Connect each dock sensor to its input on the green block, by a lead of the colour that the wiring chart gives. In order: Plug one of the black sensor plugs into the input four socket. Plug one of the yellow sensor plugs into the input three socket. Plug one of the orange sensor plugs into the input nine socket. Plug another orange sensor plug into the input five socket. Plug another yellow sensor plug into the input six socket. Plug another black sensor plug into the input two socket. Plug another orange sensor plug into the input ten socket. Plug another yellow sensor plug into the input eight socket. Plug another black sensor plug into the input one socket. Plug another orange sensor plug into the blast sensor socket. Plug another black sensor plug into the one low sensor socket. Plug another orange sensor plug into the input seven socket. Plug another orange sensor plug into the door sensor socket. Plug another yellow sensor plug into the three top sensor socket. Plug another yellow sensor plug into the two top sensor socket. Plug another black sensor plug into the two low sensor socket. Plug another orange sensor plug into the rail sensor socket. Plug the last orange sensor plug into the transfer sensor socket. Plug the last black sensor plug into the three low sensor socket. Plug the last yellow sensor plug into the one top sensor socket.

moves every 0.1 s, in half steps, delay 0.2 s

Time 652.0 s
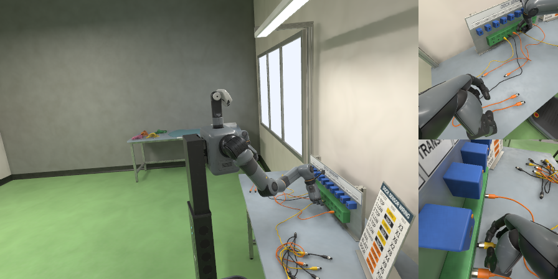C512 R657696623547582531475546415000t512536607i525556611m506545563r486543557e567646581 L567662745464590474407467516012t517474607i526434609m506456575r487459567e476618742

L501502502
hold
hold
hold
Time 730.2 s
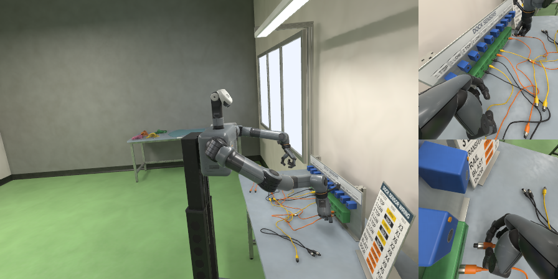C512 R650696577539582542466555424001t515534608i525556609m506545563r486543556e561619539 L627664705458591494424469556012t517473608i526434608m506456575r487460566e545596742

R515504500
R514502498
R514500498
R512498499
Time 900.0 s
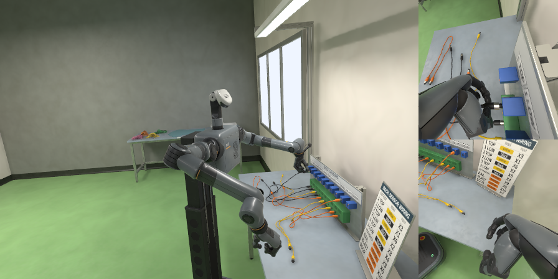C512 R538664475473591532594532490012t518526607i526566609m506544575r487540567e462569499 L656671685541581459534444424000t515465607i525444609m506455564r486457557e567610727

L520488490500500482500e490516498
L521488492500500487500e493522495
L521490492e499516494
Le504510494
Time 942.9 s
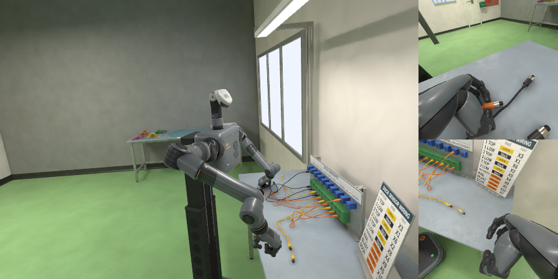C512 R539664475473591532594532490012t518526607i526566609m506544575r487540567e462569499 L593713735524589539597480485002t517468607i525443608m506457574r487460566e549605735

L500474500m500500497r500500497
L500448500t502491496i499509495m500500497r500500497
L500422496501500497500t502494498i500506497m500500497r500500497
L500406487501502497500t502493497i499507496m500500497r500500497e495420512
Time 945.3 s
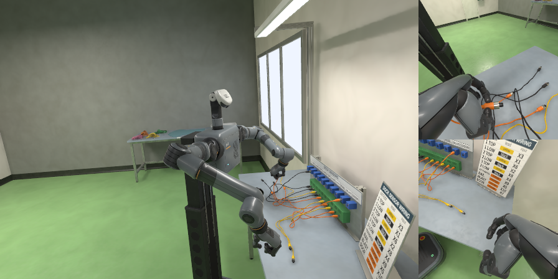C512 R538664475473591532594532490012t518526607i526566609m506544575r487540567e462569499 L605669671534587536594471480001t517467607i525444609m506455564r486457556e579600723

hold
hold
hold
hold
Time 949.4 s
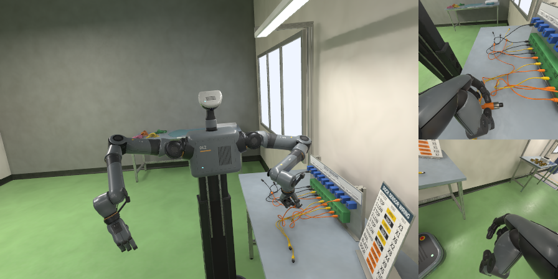C512 R401664501510591541548532418012t518526607i526566609m506544575r487540567e376569577 L599669563550587494539471413001t516467607i525444609m506455564r486457556e625599615

L590490484479510507500t502495498
L600492486472512508500t502494498
L600494486472514508500t502493497i500506497
L599504488472514508500t502492496i500507496
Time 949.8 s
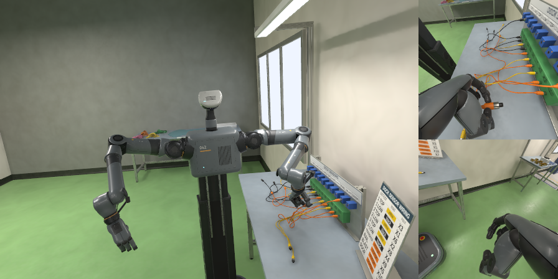C512 R401665501510591541548532418012t518526607i526566609m506544575r487540567e376569577 L614668560547587485537465414001t516467607i525444609m506455564r486457556e626584618

L595514489472514508500t502491496i499508495
L584516496479512507500t502490495i499509494
L569514499485508504500t503488495i499510494
L552508502491504503500
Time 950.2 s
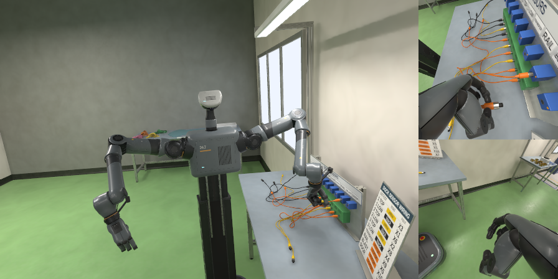C512 R401664502510591541548532418012t518526607i526566609m506544575r487540567e376569577 L635669557540584463530450419001t516467607i525444609m506455564r486457557e621560619

L538504504i499511494
L520500501t503490496i499510495
Lt503493497i500507497r500500499
Lt503495498i500505498
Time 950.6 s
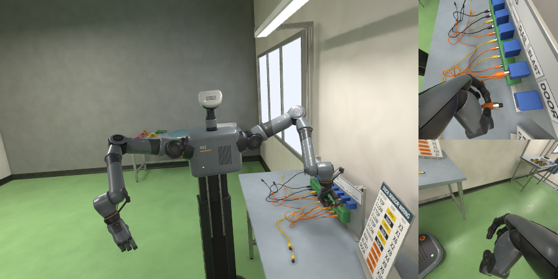C512 R401664502510591541548532418012t518526607i526566609m506544575r487540567e376569577 L648671557536582456529445422000t515466607i525444609m506455564r486457557e620558619

hold
hold
hold
L515502505500496502500
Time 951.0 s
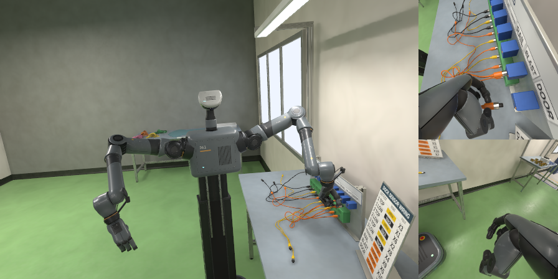C512 R401664501510591541548532418012t518526607i526566609m506544575r487540567e376569577 L648671556536582456529445421001t516467607i525444609m506455564r486457556e620558619

L528502505499492504500
L526500502
L518500501500498500500
L514500500
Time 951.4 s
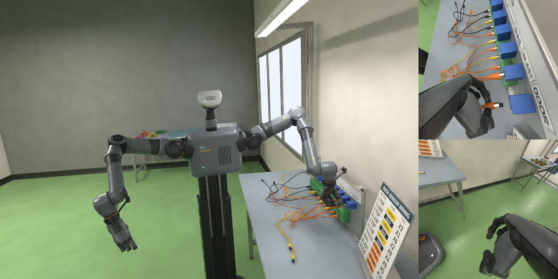C512 R401664502510591541548532418012t518526607i526566609m506544575r487540567e376569577 L651671557537582457532445423001t516467607i525444609m506455564r486457556e621559619

L512500500
L510498502
Lt502493497i499507496r500500501
Lt502492496i499508495
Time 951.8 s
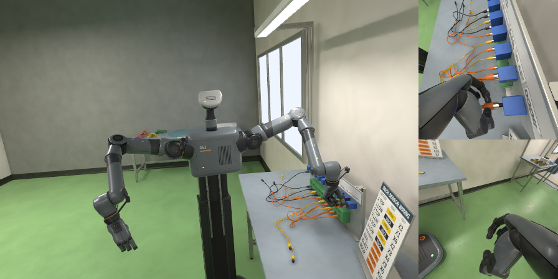C512 R401664502510591541548532418012t518526607i526566609m506544575r487540567e376569577 L654671557537583457532445423001t516467607i525444609m506455564r486457556e621560620

L506502499t503490496i499509495
L504502499t503489495i499511494
L494500499t504488495i499512493
L484500499
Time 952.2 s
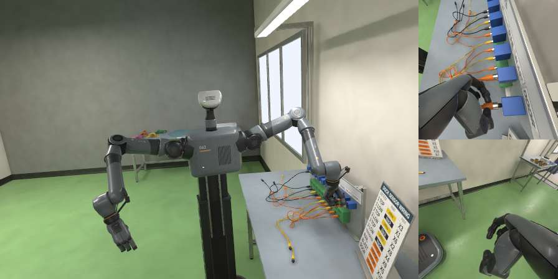C512 R401665502510591541548532418012t518526607i526566609m506544575r487540567e376569577 L655671557537582457532445423000t515466607i525444609m506455564r486457557e621560620

L478502500t504490495i499510494
L477500502t504493497i500507496r500500499
L489498502t503495498i499505497
L502500500
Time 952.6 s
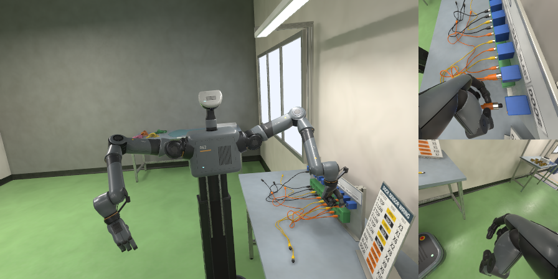C512 R401664501510591541548532418012t518526607i526566609m506544575r487540567e376569577 L652671557537582457532445423000t515466607i525444609m506455564r486457557e621559619

hold
hold
hold
hold
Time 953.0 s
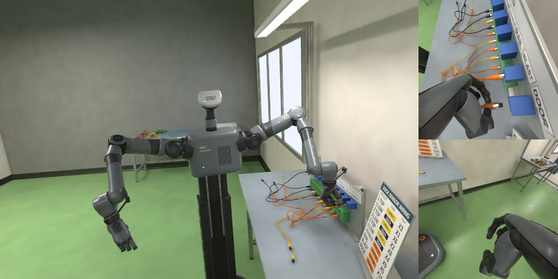C512 R401664501510591541548532418012t518526607i526566609m506544575r487540567e376569577 L651671557537582457532445423001t516467607i525444609m506455564r486457556e621559619

hold
hold
L500498500
L500498500
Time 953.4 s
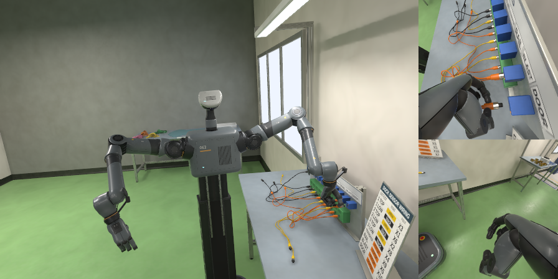C512 R401664501510591541548532418012t518526607i526566609m506544575r487540567e376569577 L651671557537582457532445423001t516467607i525444609m506455564r486457556e621559619

hold
hold
L506498501500502498500
L512496502500506498500
L514496502
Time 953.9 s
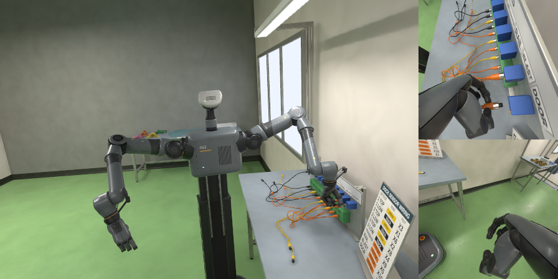C512 R401664501510591541548532418012t518526607i526566609m506544575r487540567e376569577 L651671557537582457532445423001t516467607i525444609m506455564r486457556e621558619

L514498500
L514500500
L512500500
L508500499
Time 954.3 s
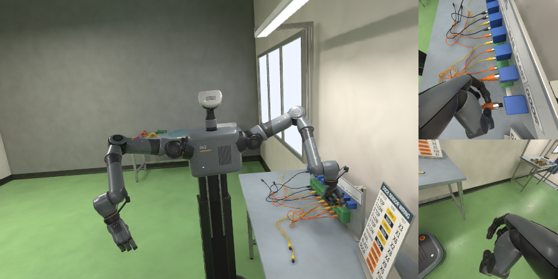C512 R401664502510591541548532418012t518526607i526566609m506544575r487540567e376569577 L654670557537582456530445422001t516467607i525444609m506455564r486457556e621558619

Lt503494497i499506496r500500501
Lt503492497i499508496
Lt503491496i499509495
L504500499500500498500t504488495i499512493
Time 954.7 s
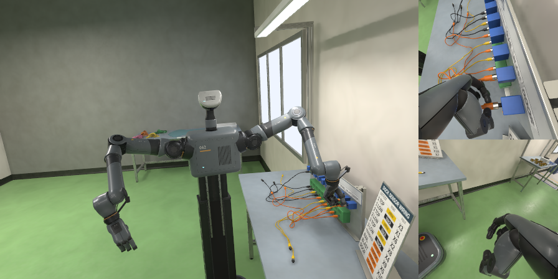C512 R401665502510591541548532418012t518526607i526566609m506544575r487540567e376569577 L655670557536582456530445422001t515467607i525444609m506455564r486457556e621559619

L504498499499500494500t505482490i499517488m500500501
L503496496500500490500t506478488i499520485
L507494493500500486500t506478487i498522484
L510492489498500486500m500500499
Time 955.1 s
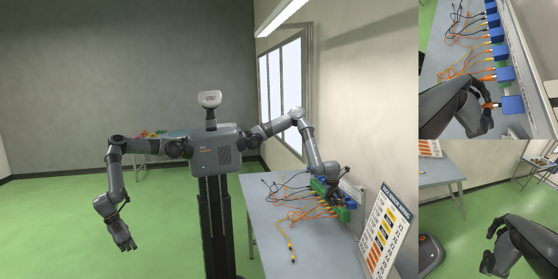C512 R401664502510591541548532418012t518526607i526566609m506544575r487540567e376569577 L655670557538581456529445422000t515466607i525444609m506455564r486457557e621559619

L514490490499500484500
L518490489499502482500
L520492489498502486500
L520492487t506479487i498524481
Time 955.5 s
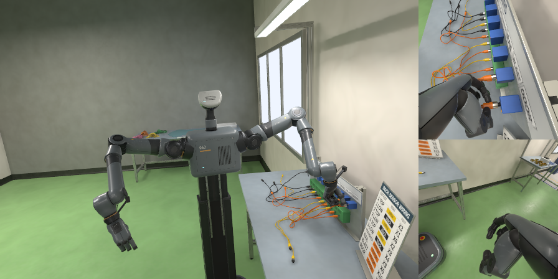C512 R401664502510591541548532418012t518526607i526566609m506544575r487540567e376569577 L656670557546578457524442422000t514464607i525443611m506455564r486457557e621560620

hold
R502500498
hold
hold
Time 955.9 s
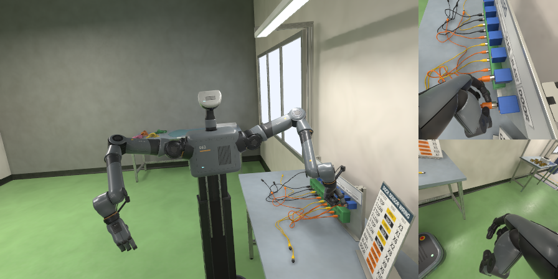C512 R401664502510591541548532418012t518526607i526566609m506544575r487540567e376569577 L657670557550575457521441422000t513463607i525442611m506455563r486457557e622561620

L508492491
L501492494
L501492492
L504488490
L508486487499502496500
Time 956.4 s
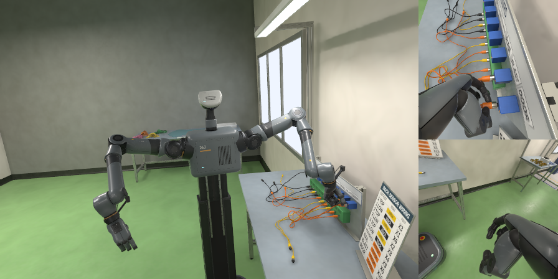C512 R401664502510591541548532418012t518526607i526566609m506544575r487540567e376569577 L657670557550575457521441422000t513463607i525442611m506455563r486457557e621560619

L512486486
L514486486
L516486486
R502500498
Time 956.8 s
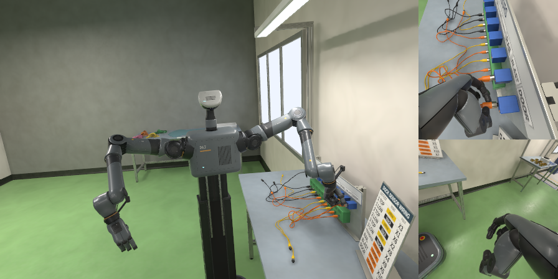C512 R401664502510591541548532418012t518526607i526566609m506544575r487540567e376569577 L657669557550575457521441422000t513463607i525441611m506455563r486457557e621560620

L516488488
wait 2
L508490491
L501492494
L501492492
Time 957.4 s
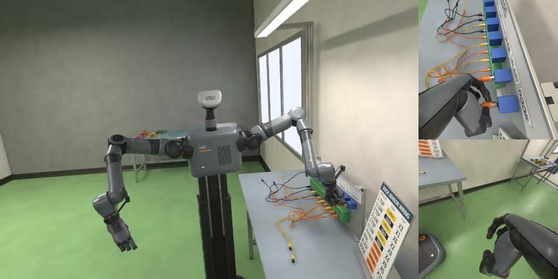C512 R401664502510591541548532418012t518526607i526566609m506544575r487540567e376569578 L657669557550575457521441422000t513462607i525441611m506455563r486457557e621560619

L504488488499502496500
L508486487
L512484486
L514484486
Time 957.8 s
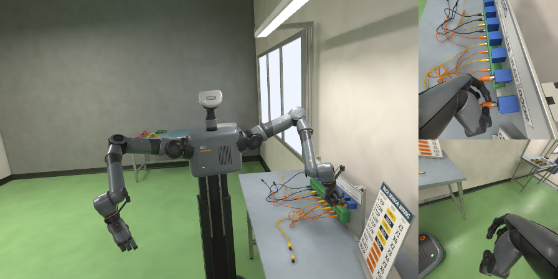C512 R402664502510591541548532418012t518526607i526566609m506544575r487540567e376569577 L657669557551574457521441422000t513462607i525441611m506455563r486457557e621559619

L516486486
hold
L516486486499504494500
hold
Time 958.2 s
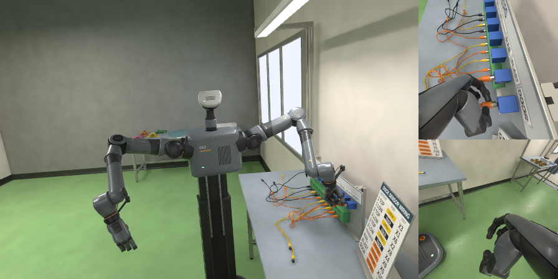C512 R401664502510591541548532418012t518526607i526566609m506544575r487540567e376569577 L657669557551575457521441422000t513462607i525441612m506455563r486457557e621560620

hold
L507492493t508481488i498525482
L500498500t507487492i499520486m500500503r500501502
L498498500t505498498i499507494m500500506r500503506
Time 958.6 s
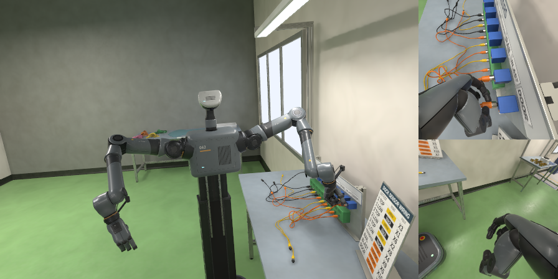C512 R401664502510591541548532418012t518526607i526566609m506544575r487540567e376569577 L657669557551574457520441422000t513462607i525441612m506455563r486457557e621560620

L496496499500502500500t503507500i500497497m500501510r500501507
L488488500499502504500t504508501i501495498r500502507
L477484502501502508500t502508501m500500505r500501507
L473482504500500510500t501503501r500501503
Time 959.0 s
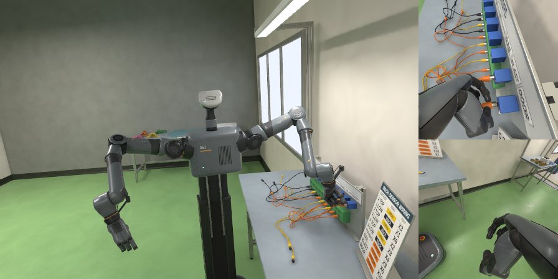C512 R401664501510591541548532418012t518526607i526566609m506544575r487540567e376569577 L656669557551574456519440422002t516466607i525440609m506456572r487459563e621558619

L475484504500500510500
L486490502
L496496501i500501500
hold
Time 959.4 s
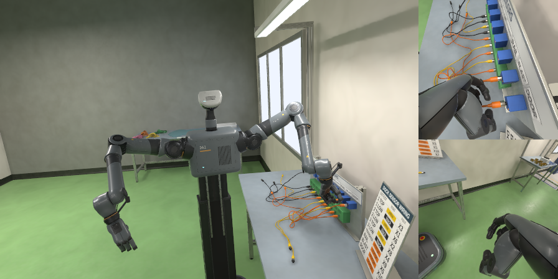C512 R401665502510591541548532418012t518526607i526566609m506544575r487540567e376569577 L651665558546577455523441422008t518471608i525436609m506456575r487460567e618552618

hold
hold
hold
hold
L506510499
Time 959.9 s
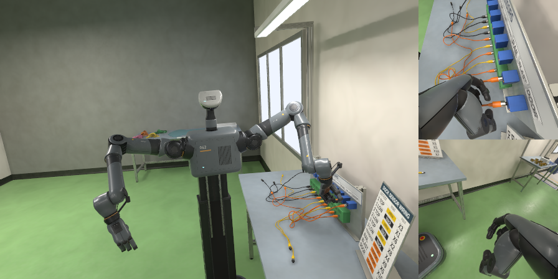C512 R401664502510591541548532418012t518526607i526566609m506544575r487540567e376569577 L651665558546577456523442422008t518471608i525437609m506456575r487460567e617551618

L512518500
L514522500
L512520498
L512520498
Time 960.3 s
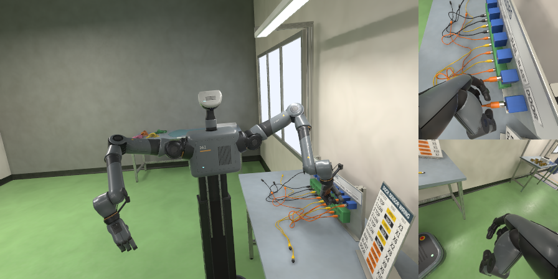C512 R401664502510591541548532418012t518526607i526566609m506544575r487540567e376569577 L652668558546577456523442422008t518471608i525437609m506456575r487460567e618554618

L511520498
L508512499
L504504501i500499500
hold
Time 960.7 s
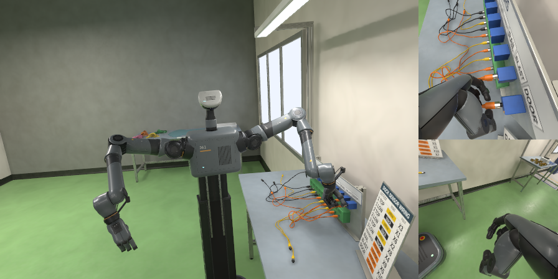C512 R401664502510591541548532418012t518526607i526566609m506544575r487540567e376569577 L655672557546577456523442422008t518471608i525437609m506456575r487460567e621560620

hold
hold
hold
Lt500498500i500503500
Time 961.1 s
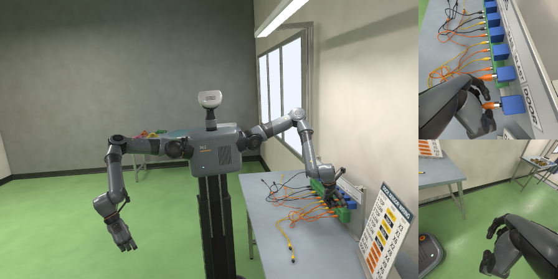C512 R401664502510591541548532418012t518526607i526566609m506544575r487540567e376569577 L655672557546577456523442422008t518471608i525437609m506456575r487460567e621561620

Lt500495500i500505500
Li500505500
Lt500501500i500505500
Lt500502499i500501499
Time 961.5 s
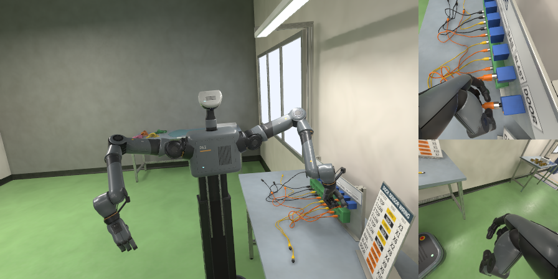C512 R401664502510591541548532418012t518526607i526566609m506544575r487540567e376569577 L655672557546577456523442422004t517468608i525440609m506456575r487460567e621561620

Lt501497497i500504497m500500499r500500498
L500500500t501492496i500506496m500500497r500500497
Lt501495498i500504498r500500497
Lt501495499i500504499m500500497r500500497
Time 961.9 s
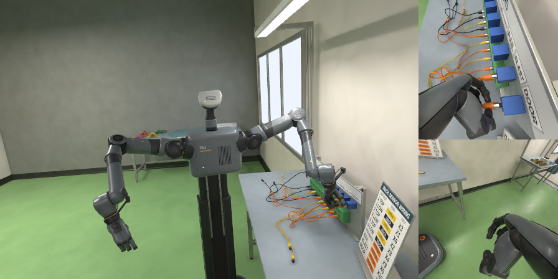C512 R401664502510591541548532418012t518526607i526566609m506544575r487540567e376569577 L655672557546577456523442422003t518468607i525443608m506456574r487460566e621561620

R500500500 Lm500500497r500500497
Lm500500497r500500497
Lt501494498i500505498m500500497r500500497
hold
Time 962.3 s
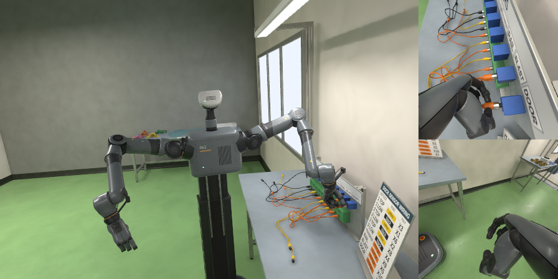C512 R401664501510591541548532418012t518526607i526566609m506544575r487540567e376569577 L655672557546577456523442422002t517468607i525443608m506456570r487460562e621561620

Lm500500497r500499497
hold
Lm500500497r500499498
hold
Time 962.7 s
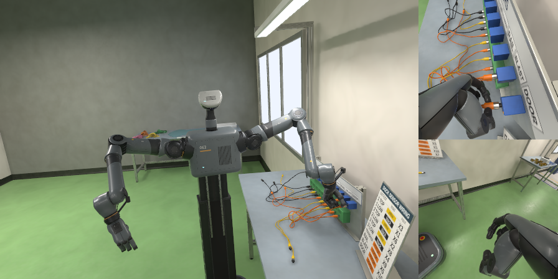C512 R401664501510591541548532418012t518526607i526566609m506544575r487540567e376569577 L655672557546577456523442422001t517467607i525443608m506456566r487459559e621561620

Lt501493497i500506497m500499498r500499499
L505496497t501490496i499509495r500498499
L507490493
L510488491500500498500t502489495i499511494
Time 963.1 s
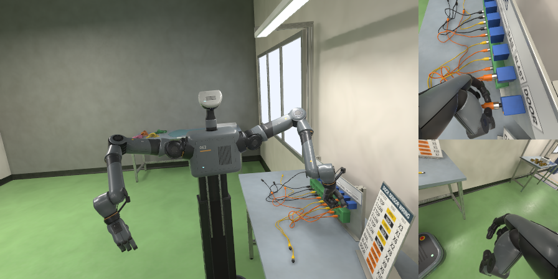C512 R401664501510591541548532418012t518526607i526566609m506544575r487540567e376569577 L655672557546577456523442422001t517467607i525444608m506455564r487458557e621561620

L512490490501500496500t503487494i499513493
L516490488499502496500t504485493i499515491
L518490489499502496500t504483492i499517489
L520492491t505482491i499520486
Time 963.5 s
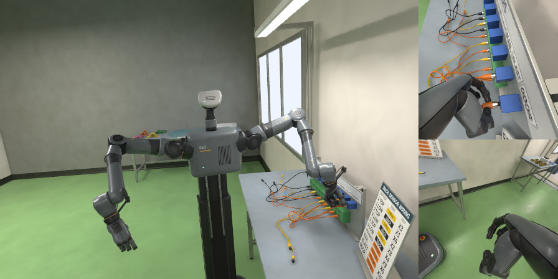C512 R401664502510591541548532418012t518526607i526566609m506544575r487540567e376569577 L656671556546577456523442422000t516465607i525443609m506455563r486457556e622561620

L520494491t505481489i498523483
Li498522484
Lt505480488i498523484
hold
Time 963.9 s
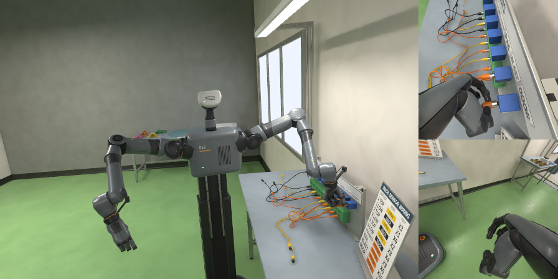C512 R401665502510591541548532418012t518526607i526566609m506544575r487540567e376569577 L656670556547577456522442422000t516464607i525442610m506455563r486457556e622561620

hold
hold
hold
L505494493499502494500
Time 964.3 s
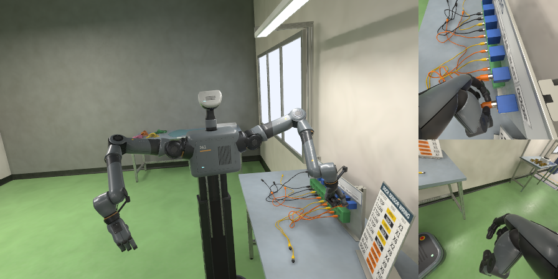C512 R401664502510591541548532418012t518526607i526566609m506544575r487540567e376569577 L658670557547577456522442422000t515463607i525442610m506455563r486457556e622561620

R500500500 L503494496
L505492495499502494500
L508490491499502494500
L510488489499502492500
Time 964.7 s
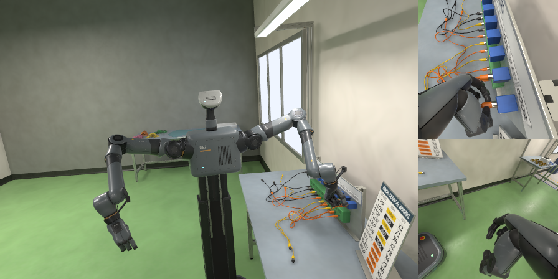C512 R401664502510591541548532418012t518526607i526566609m506544575r487540567e376569577 L658670557548576456521441422000t515463607i525442610m506455563r486457556e622561620

L514486488499502492500
Lt506480488i498525483
R503500496 L516488490
hold
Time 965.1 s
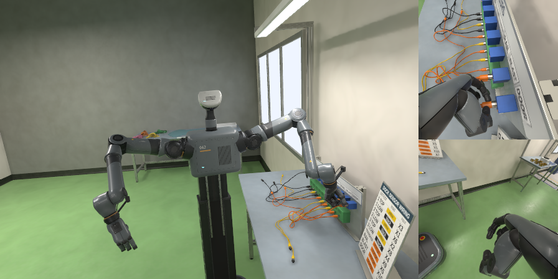C512 R401664502510591541548532418012t518526607i526566609m506544575r487540567e376569578 L658670557551574456519441422000t514462607i525441611m506455563r486457556e622562620

hold
hold
L507494495t506483489i498523483m500500501r500501501
L500500498t505494496i499512491m500501505r500502504
L500500500t503506500i500498497m500503508r500501505
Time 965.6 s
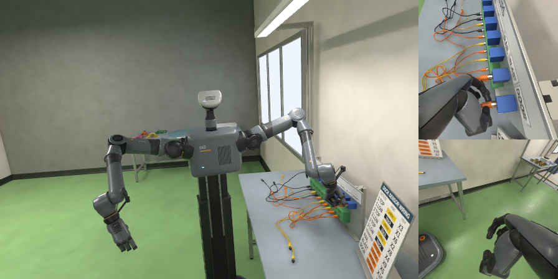C512 R401664502510591541548532418012t518526607i526566609m506544575r487540567e376569577 L658670557551574456519441422000t514462607i525441611m506455563r486457556e622561620

L498498500t503511502i501493499m500500507r500502507
L487490504t502511502i501491499m500499506r500501507
L472484508500500498500t501507500i501493500m500499504
L462472508500496498500t500502499
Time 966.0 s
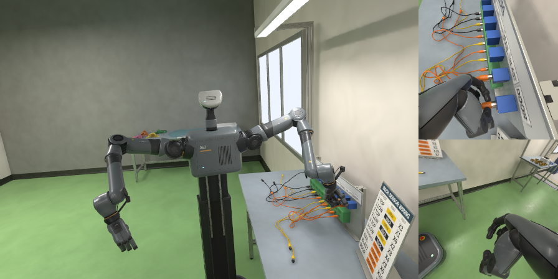C512 R401664501510591541548532418012t518526607i526566609m506544575r487540567e376569577 L658670557552573455518440422004t517468608i525439609m506457571r487459562e621560620

L457464503502492500500i500499500
L454470499504478503500t500499500i500501500
R500500500 L452482496504460503500i500502500
L446492493505448505500
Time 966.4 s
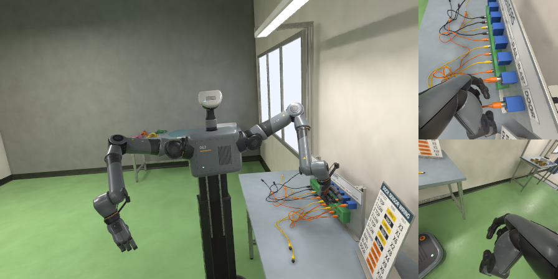C512 R401664502510591541548532418012t518526607i526566609m506544575r487540567e376569577 L650664558553573457520440422014t517474608i526432609m506456575r487460567e618552618

L441496490507440505500
L438496484505436505500
L437498478505434505500
L437498474505434507500
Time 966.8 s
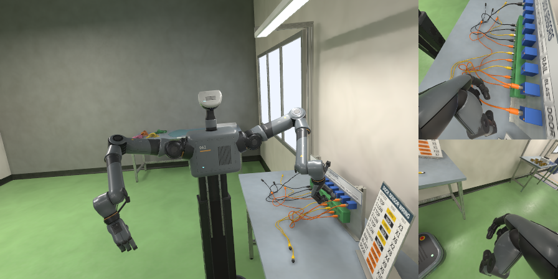C512 R401664501510591541548532418012t518526607i526566609m506544575r487540567e376569577 L639662557563575481548444433012t517473608i526434609m506456575r487460567e623564620

L438498472505434507500
L440498470503434507500
L442498468503436509500
L444498471501436508500
